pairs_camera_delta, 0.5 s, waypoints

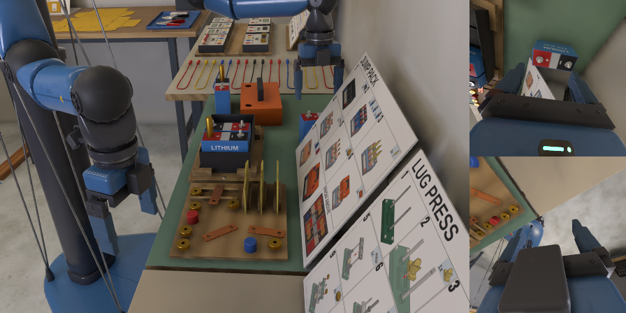R -167 109 688, 4 86 51, -42 48 -77, 94. L 209 -160 1088, 5 91 42, 100 -7 4, 88. Base. Camera 570, -4 -86 -51

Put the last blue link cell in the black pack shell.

R: position x=+0 y=+0 z=+0 | L: position x=+18 y=+8 z=+10 rotation rx=+0.1 ry=-0.1 rz=-0.4 | base forward=+0 left=+0 turn_left=+0.0
